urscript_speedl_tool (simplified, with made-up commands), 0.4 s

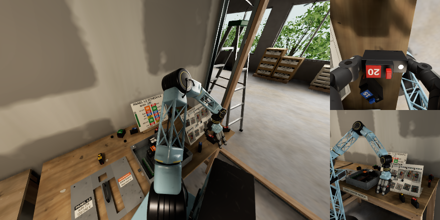R 409 746 657, 4 100 -5, 61 -7 -79, 69, tips 0 -48 176, 30 104 173, 0 44 178, -30 97 175. Base. Camera 835, 0 56 83, 100 0 0

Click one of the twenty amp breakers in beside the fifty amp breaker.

speedl(in_tool([-0.188, -0.017, -0.089, -0.01, 0.11, -1.58]), a=5)
rq_move(164)
set_thumb([0.000, 0.000, 0.000])
set_index([0.000, -0.004, 0.001])
set_middle([0.000, 0.000, 0.000])
set_ring([0.000, -0.005, 0.000])
set_base([0.000, 0.000, 0.000])
